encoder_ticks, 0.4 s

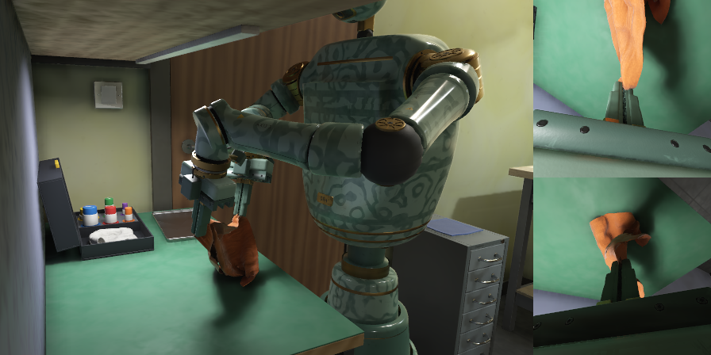R joints 53 29 -70 131 85 -121 87, 354 -48 145, 27 21 -94, -65 76 -2, 2. L joints 72 26 -74 94 102 -96 107, 491 49 152, 5 -28 -96, -23 93 -29, 2. Torso joints 362. Base. Camera 764 761 404, -50 -85 -19, -86 50 3
2652,2372,1250,3542,3010,670,3043,2,2867,2344,1207,3118,3214,955,3263,2,362,0,0,2048

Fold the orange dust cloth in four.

2697,2430,1301,3602,3145,702,2855,0,2892,2439,1208,3292,3282,931,3454,0,361,0,0,2048
